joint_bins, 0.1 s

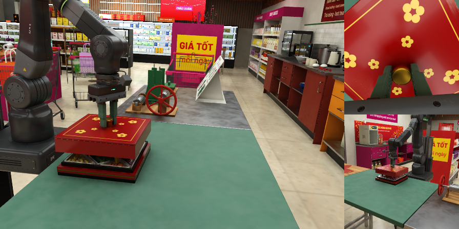R joints 9 19 107 0 54 21, 398 -123 957, 0 0 -100, -50 -87 0, 29. Torso joints 429. Base. Camera 671 -900 1238, -9 95 -29, 99 11 5

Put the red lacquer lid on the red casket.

128 130 129 128 125 128 44 128 128 128 128
